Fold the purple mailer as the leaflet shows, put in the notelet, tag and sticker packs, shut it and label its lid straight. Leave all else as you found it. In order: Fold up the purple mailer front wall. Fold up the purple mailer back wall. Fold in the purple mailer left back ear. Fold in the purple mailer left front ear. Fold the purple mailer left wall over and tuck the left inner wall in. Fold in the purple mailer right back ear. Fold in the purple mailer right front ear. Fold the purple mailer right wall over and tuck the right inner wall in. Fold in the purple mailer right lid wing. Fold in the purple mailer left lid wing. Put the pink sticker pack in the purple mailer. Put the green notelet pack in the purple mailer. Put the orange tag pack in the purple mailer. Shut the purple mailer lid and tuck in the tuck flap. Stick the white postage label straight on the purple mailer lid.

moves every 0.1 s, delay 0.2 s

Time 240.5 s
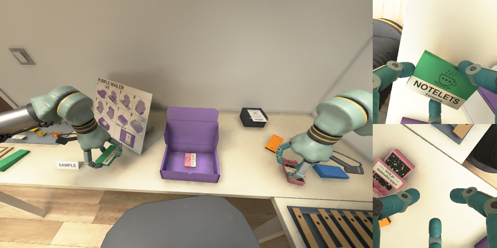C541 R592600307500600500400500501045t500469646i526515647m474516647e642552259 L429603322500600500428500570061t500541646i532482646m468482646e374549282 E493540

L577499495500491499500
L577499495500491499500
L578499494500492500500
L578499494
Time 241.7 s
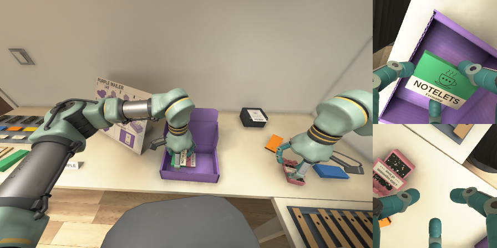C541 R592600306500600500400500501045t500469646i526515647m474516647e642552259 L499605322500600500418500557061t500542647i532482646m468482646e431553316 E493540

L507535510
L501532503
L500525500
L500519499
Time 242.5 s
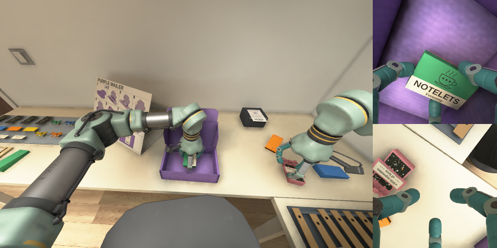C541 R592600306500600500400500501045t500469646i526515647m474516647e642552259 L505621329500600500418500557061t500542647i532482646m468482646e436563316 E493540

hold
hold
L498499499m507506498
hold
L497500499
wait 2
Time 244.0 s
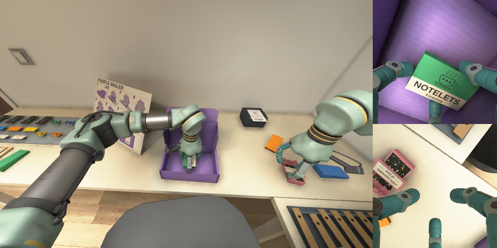C541 R592600306500600500400500501045t500469646i526515647m474516647e642552259 L505621329500600500418500557064t500543647i533481646m466481646e435564316 E493540

Lt500499500i504498500m497498500
Lt500499500m497498500
hold
L500497499i501499500
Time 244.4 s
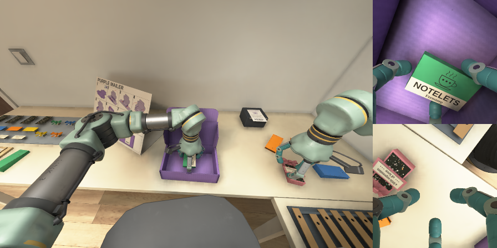C541 R592600306500600500400500501045t500469646i526515647m474516647e642552259 L505621329500600500418500557071t500545647i537479646m463479646e435564316 E493540

L500492499m499499500
L499485499
L499478499
L499473499
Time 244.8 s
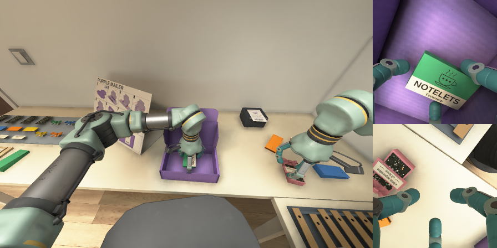C541 R592600306500600500400500501045t500469646i526515647m474516647e642552259 L505620329500600500418500557073t500545647i538478646m461478646e436562316 E493540

L498465497
L495461493
L488465481
L481474469
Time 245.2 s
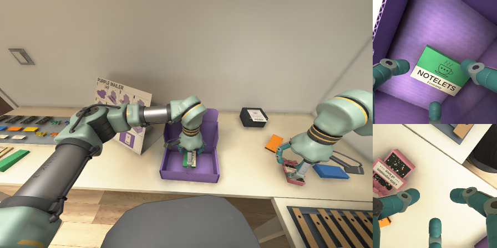C541 R592600306500600500400500501045t500469646i526515647m474516647e642552259 L505611328500600501418500557073t500545647i538478646m461478646e435556316 E493540

L479484466
L481491469
L488495479
L493497488
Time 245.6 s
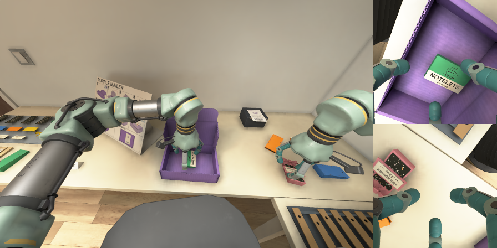C541 R592600306500600500400500501045t500469646i526515647m474516647e642552259 L499604320500600501418500557073t500545647i538478646m461478646e429553315 E493540

hold
hold
hold
hold
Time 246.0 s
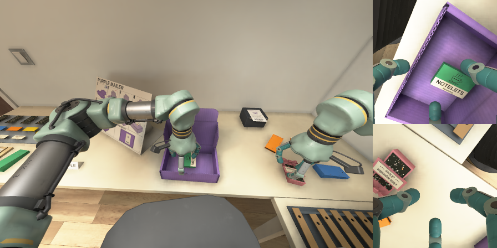C541 R592600306500600500400500501045t500469646i526515647m474516647e642552259 L498604317500600500418500557073t500545647i538478646m461478646e428553315 E493540

R507499505500495500500t500491500i508504500m492504500 L490496496
R515500512500490500500t500483500i515509500m485508500 L480492494500501500500
R524501519500484500500t500479500i519511500m481511500 L464487490e465495491
R529502524500479500500 L450483488500502500500e454494486
R533502526500477500500 L439481487500502500500
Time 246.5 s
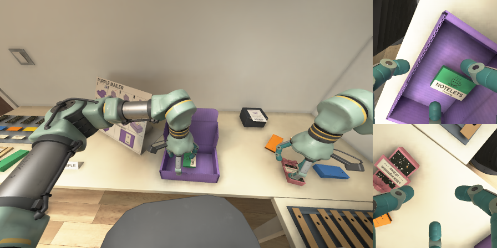C541 R595600309500600499400500493073t500454646i539522647m462522647e642552258 L493602316500600500418500558073t500545647i538478646m461478646e423552314 E493540

R534502527501476500500 L433481487500503500500
R534502526501475499500 L430483490
R534502526501475499500m499500500 L429486492500503500500
R533502526501475499500 L429489495
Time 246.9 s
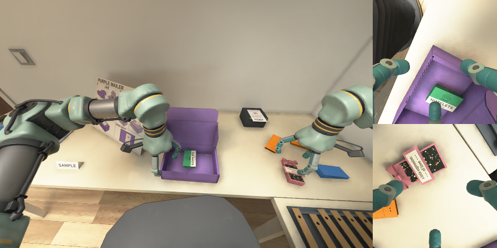C541 R606601318499600499405499468090t500447646i546527647m454527647e642553258 L474597313501600501420500560073t500545647i538478646m461478646e404549307 E493540

R533502526501475500500 L431492498499503501500
R533502526501475500500 L441495499
R533502525500475500500 L453496501500502501500
R533502525500475499500 L470497500500501500500
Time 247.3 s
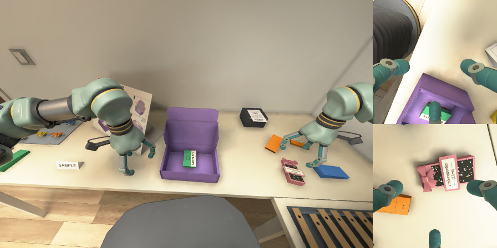C541 R617602326499600500417499444090t500447646i546527647m454527647e642552261 L453594312500600500421500562073t500545647i538478646m461478646e386547294 E493540

R533502525501475499500 L483498500
R533502526501475499500
R532502526501475500500
R532501526501475500500 L499499499
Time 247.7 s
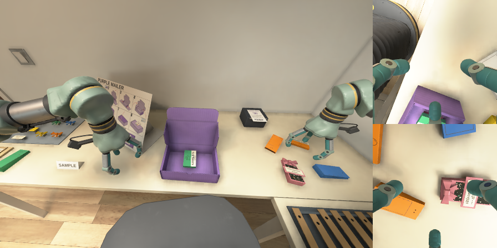C541 R627604334500600500435499424090t500447646i546527647m454527647e640551265 L445594313500600500422500563073t500545647i538478646m461478646e380546289 E493540

R533501526501475500500
R533501526501475499500e488491527
R534501526501475499500
R534501526501475499500
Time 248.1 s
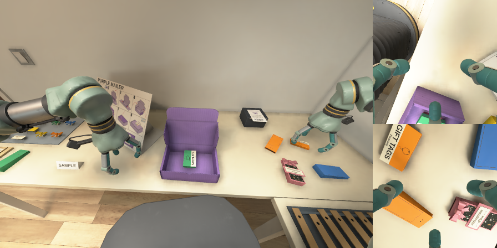C541 R638605343499600500457499410090t500447646i546527647m454527647e638550272 L445594313500600500422500563073t500545647i538478646m461478646e380546289 E493540

R534503526501476499500
R532512525500478499500
R528521522500480499500
R520526515500486499500
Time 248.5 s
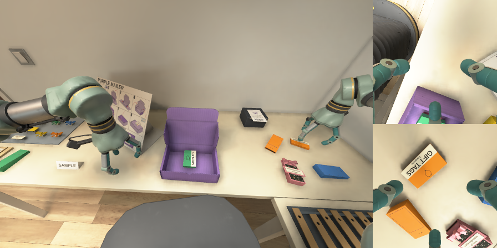C541 R648606351499600500482500402090t500447646i546527647m454527647e632548282 L445594313500600500422500563073t500545647i538478646m461478646e380546289 E493540

R512526508
R505519502
R501510500501499500500
hold
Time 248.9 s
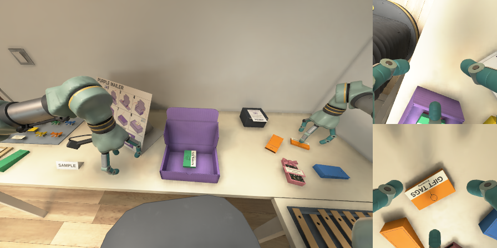C541 R654615355500600499494499400090t500447646i546527647m454527647e628551289 L445594312500600500422500563073t500545647i538478646m461478646e380546288 E493540

hold
hold
hold
R500504497t500509500i493496500m507496500
R502512496t500512500i490494500m510494500
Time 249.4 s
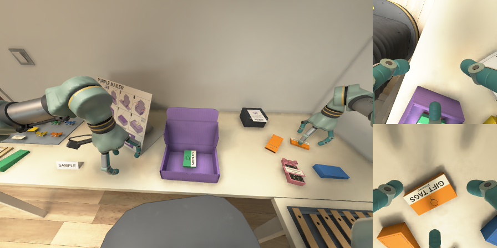C541 R654616355499600500494500400090t500447646i546527647m454527647e628552289 L445594312500600500422500563073t500545647i538478646m461478646e380546288 E493540

R502521496t500512500i490494500m510494500
R501526497t500512500i490494500m510494500
R500521498t500511500i490494500m511494500
Rt500512500i489494500m511494500
